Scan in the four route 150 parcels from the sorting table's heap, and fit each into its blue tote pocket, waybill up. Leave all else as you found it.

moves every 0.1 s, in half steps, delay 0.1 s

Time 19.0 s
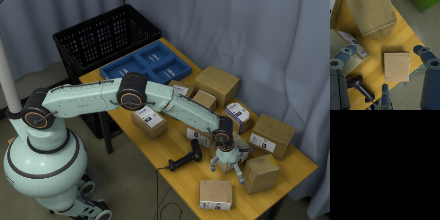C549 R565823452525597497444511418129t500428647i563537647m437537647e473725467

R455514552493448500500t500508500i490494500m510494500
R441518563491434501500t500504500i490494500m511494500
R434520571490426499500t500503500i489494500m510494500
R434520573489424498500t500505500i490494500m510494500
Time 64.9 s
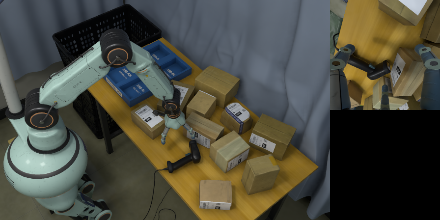C549 R511836508510599510574486566140t500422647i568539647m432539647e458701495

R461486536493416500500
R463486534496418501500
R463486534497418502500
R463486534497418502500
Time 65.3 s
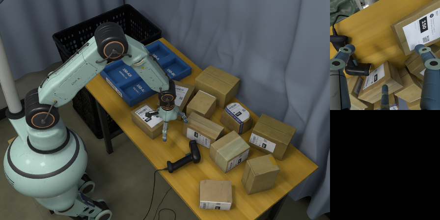C549 R502833516504600509521490597140t500422647i568539647m432539647e454698499

R463486534498416501500
R463486534501418502500
R468486531501428502500
R473488525501440502500
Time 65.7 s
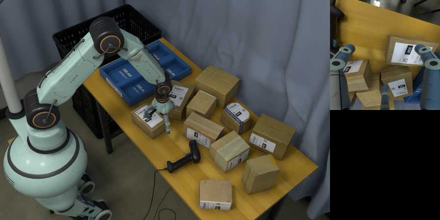C549 R494829524497600508460491591140t500422647i568539647m432539647e450695503

R481492518501456502500
R488496511501474502500
R496498505500488500500
hold
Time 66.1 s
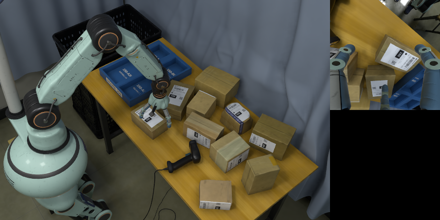C549 R491828527494600508436490576140t500422647i568539647m432539647e448694505

R500500500
hold
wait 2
R500510500
R499524503
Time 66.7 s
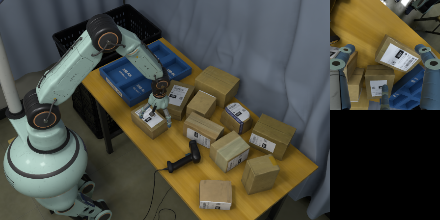C549 R491828527494600507435491576140t500422647i568539647m432539647e448694505

R499544503
R499560503500498500500
R498566504
R499562503
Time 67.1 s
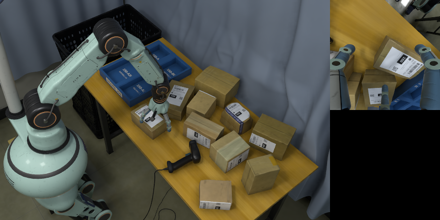C549 R490839528494600507435491575140t500422647i568539647m432539647e452700507

R498552501500500500500
R498540501
R500526500
R500516500
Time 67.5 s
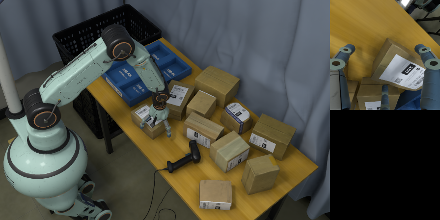C549 R490849528494600507435490575140t500422647i568539647m432539647e457708510

R500508500
hold
hold
Rt500512500i490494500m510494500
hold
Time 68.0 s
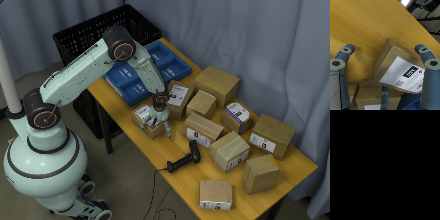C549 R490850528494600507435490575140t500422647i567539647m432539647e458710510

Rt500511500i490495500m509495500
Rt500506499i491495499m509495499
Rt500504500i501501500m498501500
Rt500504500i502502500
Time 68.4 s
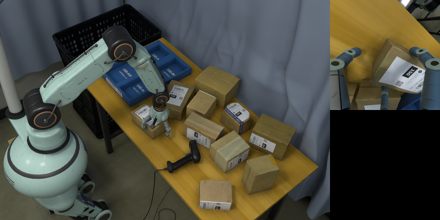C549 R490850528494600507435491575115t500436647i558532646m442532646e458710510

Rt500506500
Rt500507500m500501500
Rt500507500m500501500
Rt500506500
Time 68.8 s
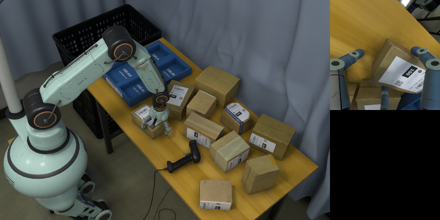C549 R490850528494600507435490575115t500443647i560535647m439535647e458710510

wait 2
Rt500501500
Rt500501500
Rt500498500
Rt500494500i493496501m506496501
Rt500495500i496497500m503498500
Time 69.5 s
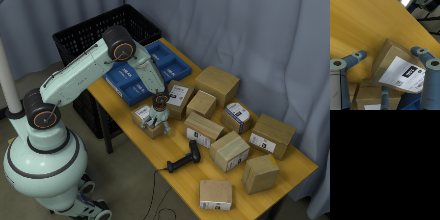C549 R490850528494600507435490575112t500448647i560535647m439535647e458710510

Rt500504500i490494500m509494500
Rt500506500i501501500m498501500
Rm498502500
Rt500502500
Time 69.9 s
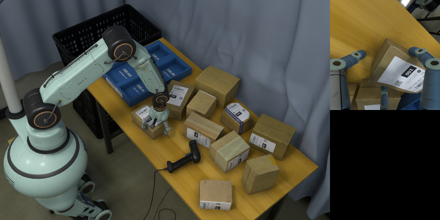C549 R490850528494600507435490575107t500447647i557531646m441532647e458710510

Rt500501500
Rt500493500i494497501m505497501
Rt500501500i485491501m515492502
Ri497498500m508495500
Ri502502500m498502500
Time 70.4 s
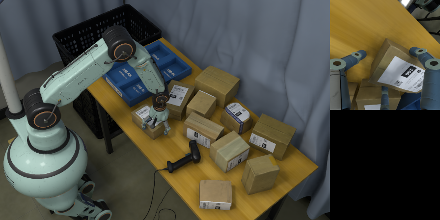C549 R490850528494600507435490575109t500446647i557532647m441533647e458710510

hold
Rt500501500m498504500
Rt500502500i500501500
Rt500494500m500501500
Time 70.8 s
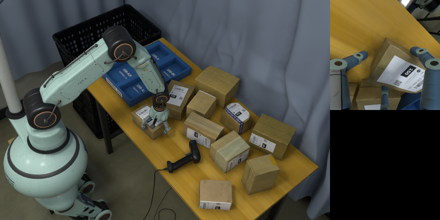C549 R490850528494600507435490575109t500450647i559534647m440535647e458710510

Rt500498500i490495501m509495501
Rt500505499i481489501m518489501
Rt500513498i475486500m524486501
Rt500511499
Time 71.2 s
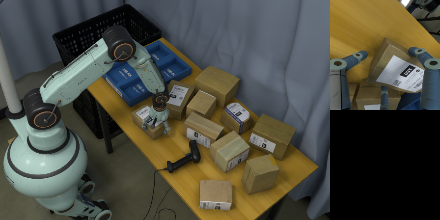C549 R490850528494600507435490575103t500451646i556530647m442531647e458710510

Ri478491500
hold
hold
hold
hold
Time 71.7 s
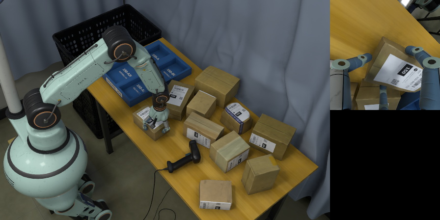C549 R490850528494600507435490575093t500460646i556524647m443526648e458710510

hold
hold
hold
hold
hold
hold
hold
hold
hold
hold
hold
Rt500496501i483498501m517497501
Rt500499500i479496500m520495501
Rt500501500i478496500m522495501
Rm522494501
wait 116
Rt500499500i481493500m519493500
Rt500490502i489497501m512497501
Rt500475502i502505501m499505500
Rt500470501i510511500m492510499
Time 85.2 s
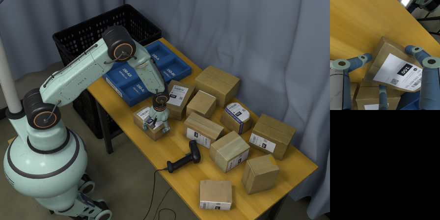C549 R490850528494600507435490575094t500458646i556523647m443525648e458710510

Ri511512499m490511499
Rt500486498i507512498m493511498
Ri502506499m498506499
Rm501502499
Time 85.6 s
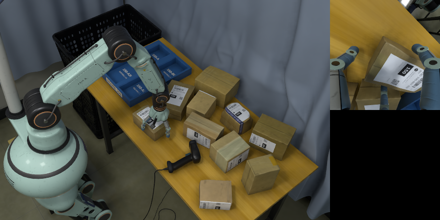C549 R490850528494600507435490575132t500428647i566535647m434535647e458710510

Rt500499500i499500500m501500500
hold
hold
hold
R502500499503500505500
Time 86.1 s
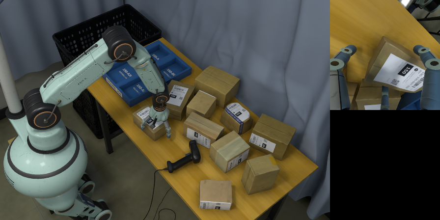C549 R490850528494600507435490575134t500425647i565537647m435538646e458710510

R502502499507498507500
R503502501510498508500
R503500501509498506500
R502500499505498504500
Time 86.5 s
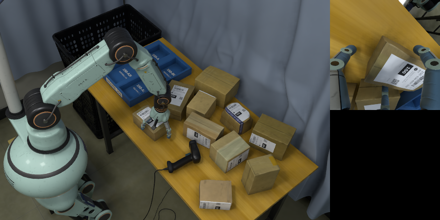C549 R490851528490599512435484574134t500425647i565537647m435538646e460711509

hold
R500500500
Rt500506500i495497500m505496500
Rt500512500i490494500m511493500
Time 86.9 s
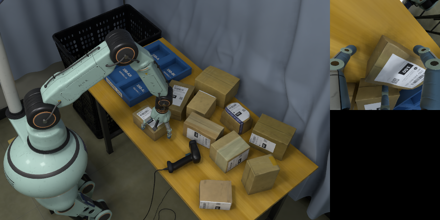C549 R491851528488598514434482573134t500425647i565537647m435538646e461711508

Ri490494500
Rt500508500i490495500m511494500
Rt500505500i502502500m500501500
Rt500504500
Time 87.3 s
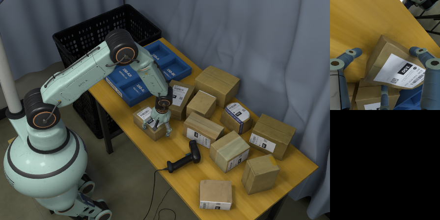C549 R491851528488598514434482573114t500437647i558532646m442531646e461711508

Rt500505500
Rt500507500
Rt500502500i499500500m502499500
Rt500503501i486492502m514492502
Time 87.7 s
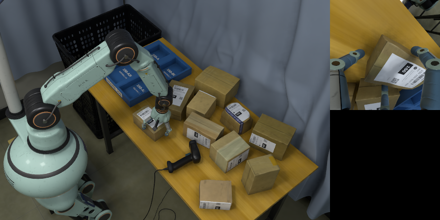C549 R491851528488598514434482573113t500444647i561535647m441533646e461711508

Rt500515499i469482500m531483499
Rt500529496i453473493m547474491
Rt500529494i450474490m550474488
Ri450479490
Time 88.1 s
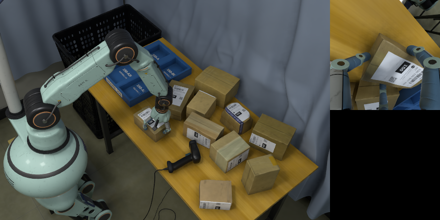C549 R491850528488598514434482573094t500457646i557526647m445524647e460711508

Rt500518496m549480488
Rt500515497i454481492m545482490
Rt500508499i463487496m537487495
Rt500501500i472493499m527493498
Rt500493501i482498501m518499500
Rt500492501i483499501m517500501
Rt500499500i476495500m524495499
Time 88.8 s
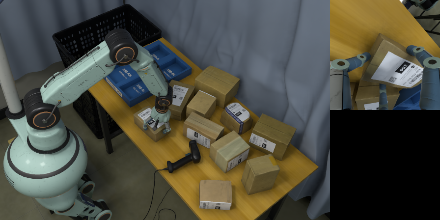C549 R491850528488598514434482573096t500455647i557526647m445524647e460711508

Rt500504499i475493500m525493499
Ri475492500
Rt500503500
Rm525493499
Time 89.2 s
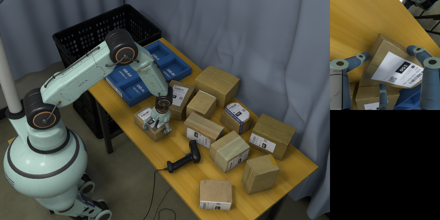C549 R491850528488598514434481573096t500455647i558526647m445524647e460711508

hold
R500500500
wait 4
R500496500
R500490500
R500476500i475494500
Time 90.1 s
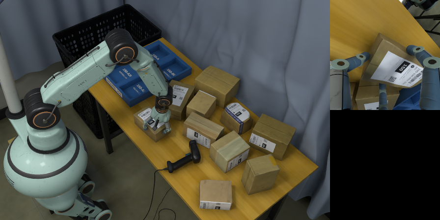C549 R491850528488598514434482573096t500455647i558525647m445523647e460711508

R500460500m525495499
R500438500
R499424503501502502500
R501420516500508500500
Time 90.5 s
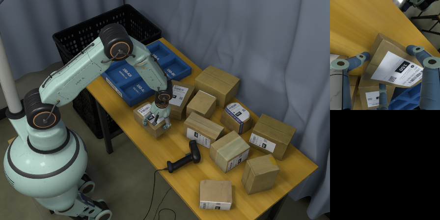C549 R491839528488598514434482573096t500455647i558525647m445523647e457705506

R501422531498514501500
R501436552497524502500
R504448570496534501500
R505460586497542499500i474495500
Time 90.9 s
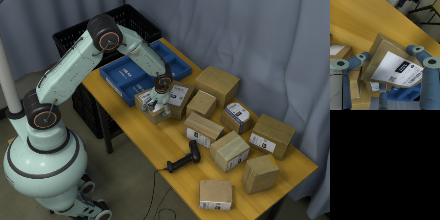C549 R491824537490599513446483582096t500455647i558525647m445523647e448695507

R503464594497546499500
R504466599497548499500
R505466598499548498500
R505470598499548498500
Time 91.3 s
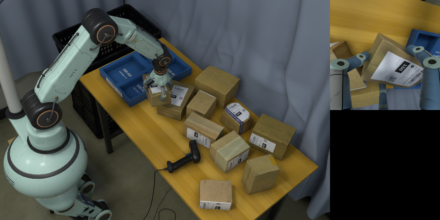C549 R493817557496599512477487596096t500455647i558525647m445523647e443694514

R503474594499548498500
R502486597502548499500
R502496597502548499500
R504512596502550499500
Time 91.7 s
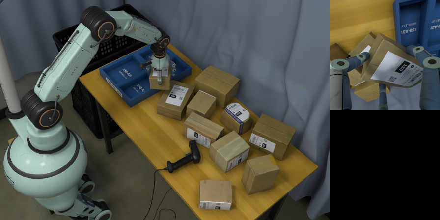C549 R494813578501599512512488599096t500455647i558525647m445523647e440698523

R504522599503550498500
R502530597505548497500
R504530596505546497500
R504532596505548497500
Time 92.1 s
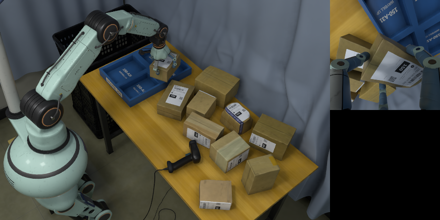C549 R495818600507599511546487588096t500455647i558525647m445523647e440710535

R503532594505548497500
R504536584507542496500
R503540573508536497500
R503540551506526498500
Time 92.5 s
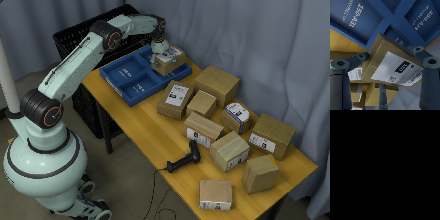C549 R496826619513599510572484567096t500455647i558525647m445523647e440729547

R502538532503516498500
R502530518
R500520507
R501508502503500498500
